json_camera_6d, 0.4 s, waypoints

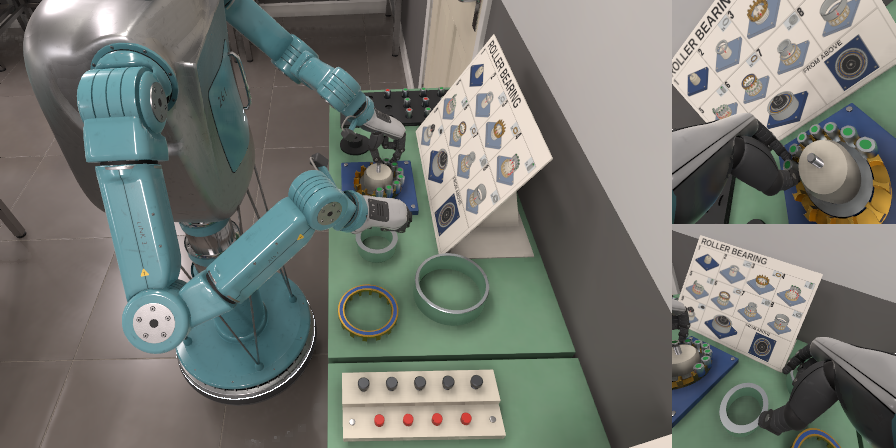R 84 3 880, 3 28 96, 100 -3 -3, 42, tips 15 7 124, 15 86 125, 7 44 74. L 119 -149 1112, 4 67 74, -98 18 -11, 8, tips 15 -30 124, 15 -62 126, 6 -45 62. Base. Camera 1637, -4 -66 -75
{"right": {"position": [0.084, 0.003, 0.880], "rotation": [-0.023, -0.958, 0.286, 0.999, -0.032, -0.026], "gripper": 0.042, "thumb": [0.015, 0.007, 0.124], "index": [0.015, 0.086, 0.125], "middle": [0.007, 0.044, 0.074]}, "left": {"position": [0.119, -0.149, 1.112], "rotation": [0.209, 0.720, -0.662, -0.977, 0.179, -0.113], "gripper": 0.008, "thumb": [0.015, -0.030, 0.124], "index": [0.015, -0.062, 0.126], "middle": [0.006, -0.045, 0.062]}, "base": [0.000, 0.000, 0.000]}

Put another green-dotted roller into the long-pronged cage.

{"right": {"position": [0.084, 0.003, 0.880], "rotation": [-0.023, -0.958, 0.286, 0.999, -0.032, -0.026], "gripper": 0.042, "thumb": [0.015, 0.007, 0.124], "index": [0.015, 0.086, 0.125], "middle": [0.007, 0.044, 0.074]}, "left": {"position": [0.119, -0.149, 1.112], "rotation": [0.209, 0.720, -0.662, -0.977, 0.180, -0.113], "gripper": 0.014, "thumb": [0.016, -0.027, 0.124], "index": [0.015, -0.066, 0.125], "middle": [0.006, -0.043, 0.069]}, "base": [0.000, 0.000, 0.000]}
